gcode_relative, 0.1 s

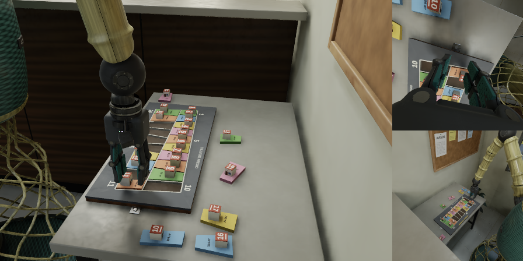R 472 -456 86, -1 0 -100, -92 38 1, 40. Base. Camera 457 -1090 541, 22 84 -49, 97 -24 1

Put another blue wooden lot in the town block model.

G91 G1 X6.9 Y-23.6 Z-1.2 A0.2 B-0.1 C0.3 S40.1
